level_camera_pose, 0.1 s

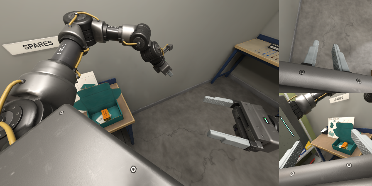R 199 259 137, -94 7 33, 34 10 94, 110. L 178 397 491, 61 75 24, 35 1 -94, 30. Base. Camera 771, 0 77 64, 100 0 0
R550565284406507533534510594110 L545599373561575524535501406030 B500500500

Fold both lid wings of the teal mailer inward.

R550565285406507533534511594110 B449500503
